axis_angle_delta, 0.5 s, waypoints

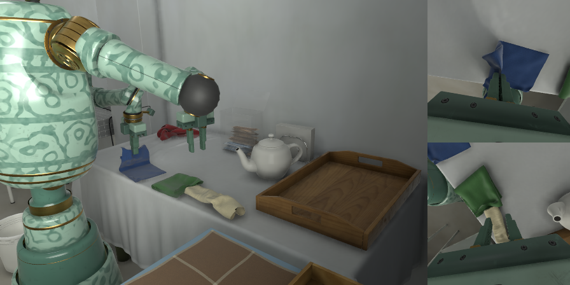R 373 -285 140, 0 1 -100, 96 -27 0, 30. L 331 13 79, 1 14 -99, -13 -98 -14, 3. Base. Camera -338 -1048 495, 68 66 -31, 68 -73 -5

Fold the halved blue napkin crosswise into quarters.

right position: 0.0 0.0 0.0
left position: -0.4 -2.5 -0.9; rotation: -1.00 -0.03 -0.07 1.3; gripper: 0.6
base: 0.0 0.0 0.0
